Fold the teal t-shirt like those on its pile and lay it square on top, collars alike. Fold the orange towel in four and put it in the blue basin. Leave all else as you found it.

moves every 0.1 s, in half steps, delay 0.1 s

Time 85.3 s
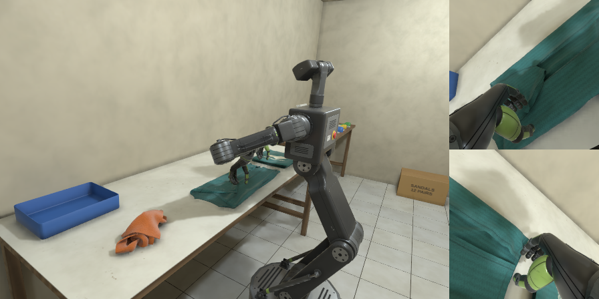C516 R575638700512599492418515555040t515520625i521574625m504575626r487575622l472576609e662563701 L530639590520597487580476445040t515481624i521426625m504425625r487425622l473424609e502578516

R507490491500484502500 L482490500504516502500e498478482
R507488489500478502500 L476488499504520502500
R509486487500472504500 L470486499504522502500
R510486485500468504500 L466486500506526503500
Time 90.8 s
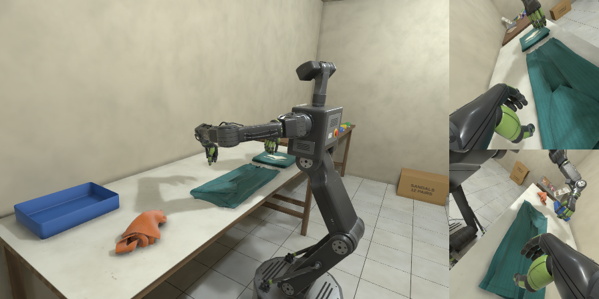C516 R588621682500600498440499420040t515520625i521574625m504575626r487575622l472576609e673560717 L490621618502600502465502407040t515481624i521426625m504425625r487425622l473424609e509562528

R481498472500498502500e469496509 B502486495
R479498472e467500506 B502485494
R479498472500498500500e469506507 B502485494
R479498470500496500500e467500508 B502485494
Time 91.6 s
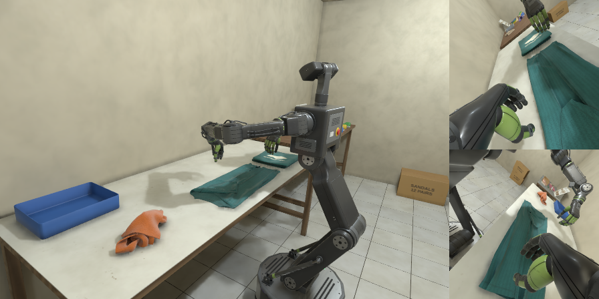C516 R588621682500600499441499420040t515520625i521574625m504575626r487575622l472576609e670560728 L498621632502600502461502408040t515481624i521426625m504425625r487425622l473424609e513562541

R479498470500498502500 B502484493
R477498467500496500500 B502484493
R476498465 B503483493
R476498465500498500500 B503483494
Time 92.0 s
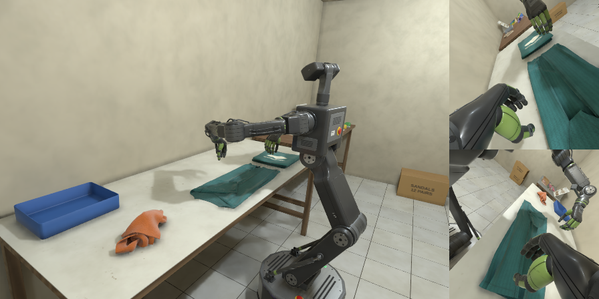C516 R589621682499600498441498420040t515520625i521574625m504575626r487575622l472576609e669561734 L503621641502600502460502409040t515481624i521426625m504425625r487425622l473424609e515562550

R477498467 B502483494
R477498467500498502500 B502482493
R478498465500496502500 B502482493
R477498467 B502483493
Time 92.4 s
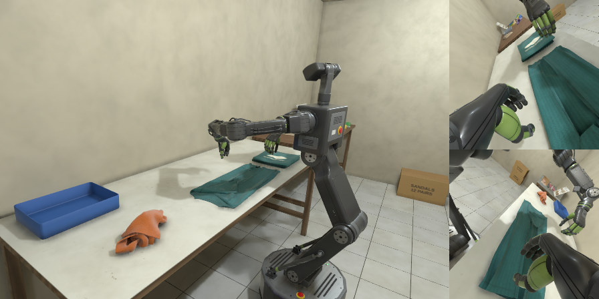C516 R588621682499600499440498420040t515520625i521574625m504575626r487575622l472576609e666563742 L508621651502600502458502410040t515481624i521426625m504425625r487425622l473424609e519562561

R477498467500498500500e452496495 B502483494
R476498465 B503483493
R476498465500496500500 B503483493
R477500467 B502483493
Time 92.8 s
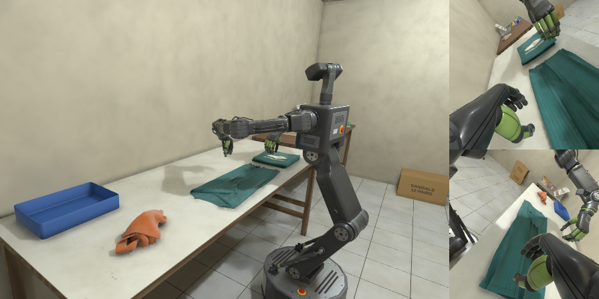C516 R588621682499600499440499420040t515520625i521574625m504575626r487575622l472576609e663562745 L513621659502600502456502410040t515481624i521426625m504425625r487425622l473424609e522562567

R477498467500498502500 B502483494
R480498466500498502500 B502483494
R478498465 B502483494
R477498467500498500500 B502483494
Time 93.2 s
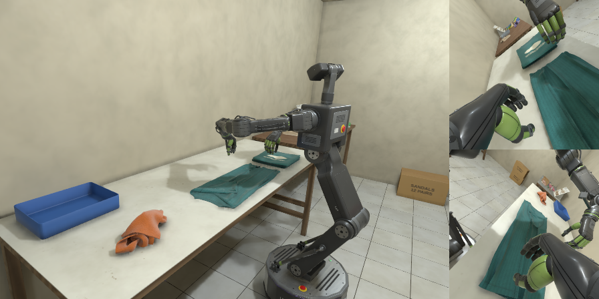C516 R589621682499600498440498420040t515520625i521574625m504575626r487575622l472576609e661563749 L518621668502600502454502411040t515481624i521426625m504425625r487425622l473424609e525562576

R479498470500496500500 B502484494
R479498470e461498488 B502484493
R479498470e463496488 B502484493
R479498472500498502500 B502484494
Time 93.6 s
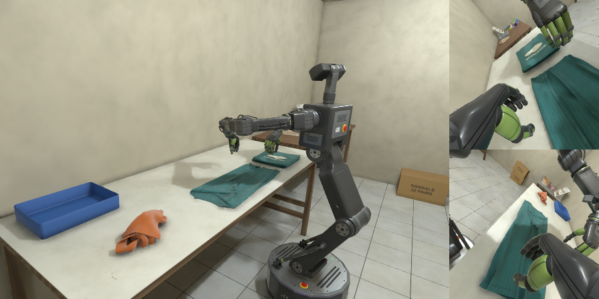C516 R589621682500600498440499420040t515520625i521574625m504575626r487575622l472576609e659563752 L523621676502600502452502412040t515481624i521426625m504425625r487425622l473424609e529562584

R481498472 B502485495
R481498472500498500500 B502485494
R483498472 B502486494
R483498474500498500500 B502486495
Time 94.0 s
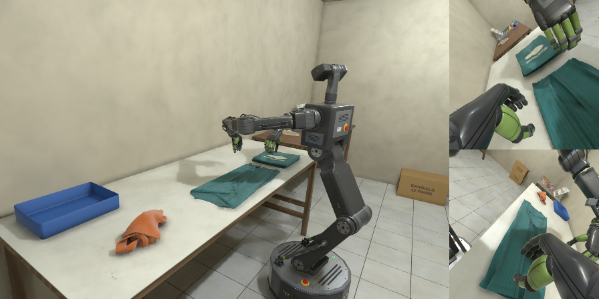C516 R589621683499600498440498420040t515520625i521574625m504575626r487575622l472576609e657564754 L528621684502600502451502413040t515481624i521426625m504425625r487425622l473424609e532562592

R483498474 B502486495
R483498474500498502500 B502487495
R485498476500498502500 B502488495
R485498474 B501488495
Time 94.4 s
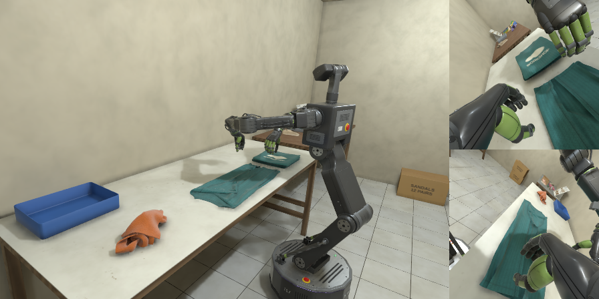C516 R589621683499600498440498420040t515520625i521574625m504575626r487575622l472576609e656564756 L533621691502600501450502414040t515481624i521426625m504425625r487425622l473424609e535562598

R485498476500498500500 B501488495
R486498478 B501488496
R488498481500498500500e475492485 B502489496
R490498483e477494485 B502490496
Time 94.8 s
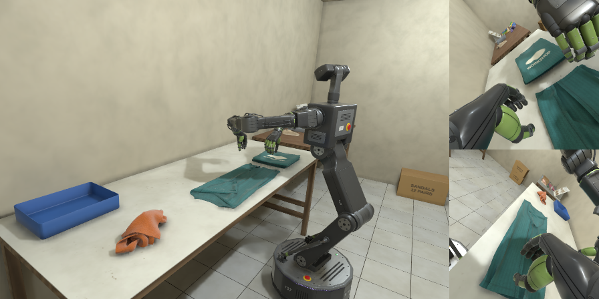C516 R589621683500600498440498420040t515520625i521574625m504575626r487575622l472576609e656565757 L537621696502600502448502414040t515481624i521426625m504425625r487425622l473424609e538562604

R488496481500498502500 B501490496
R488498481 B501491497
R492498483 B501492497
R492498485500498500500 B501492497
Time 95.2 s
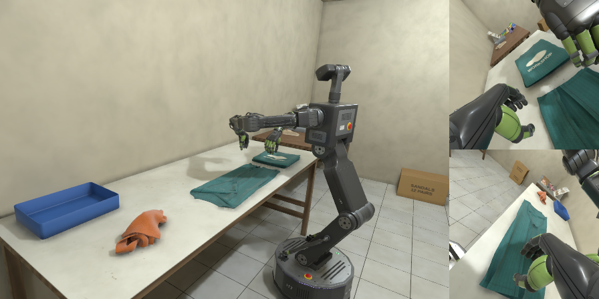C516 R589621683499600498440498420040t515520625i521574625m504575626r487575622l472576609e656564757 L540621701502600501447502415040t515481624i521426625m504425625r487425622l473424609e540562609

R491498487 B501492497
R493498487 B501493497
R495498489 B501494498
R495498489 B501495498
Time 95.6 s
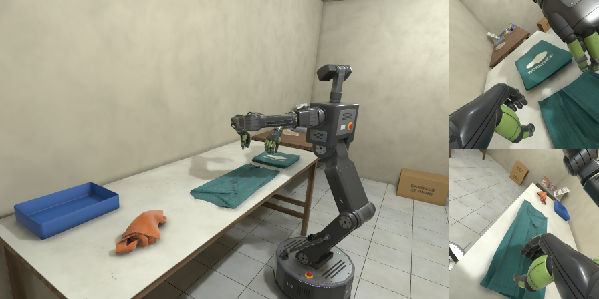C516 R589621683499600498440498420040t515520625i521574625m504575626r487575622l472576609e656565757 L543621705502600501447502416040t515481624i521426625m504425625r487425622l473424609e542562613

R495498489 B500496498
R497498492502498500500 B500496498
R499498494 B500497499
R500496496 B501497499
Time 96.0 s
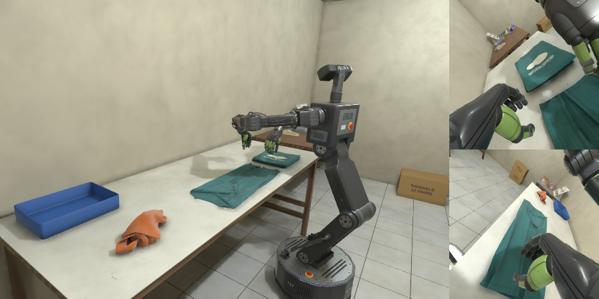C516 R589621683500600499440499420040t515520625i521574625m504575626r487575622l472576609e656565757 L545621707502600501446502416040t515481624i521426625m504425625r487425622l473424609e544562615

R500498496
R500498498
hold
hold
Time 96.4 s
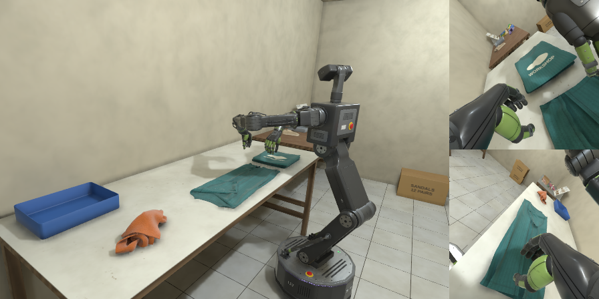C516 R589621683500600499440499420040t515520625i521574625m504575626r487575622l472576609e656565757 L545621708502600501446502416040t515481624i521426625m504425625r487425622l473424609e544562616

hold
hold
hold
R504500500 L504500500
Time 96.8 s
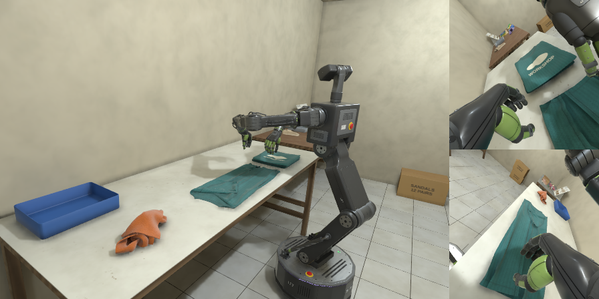C516 R589621683500600499440499420040t515520625i521574625m504575626r487575622l472576609e655565757 L545621708502600501446502416040t515481624i521426625m504425625r487425622l473424609e544562616

R502510498e498512498 L502508500e500512502
R502524498e498528498 L502524498e500528502
R502538498e498542498 L502538498e500540502
R504548500e500548498 L502548498e500546502
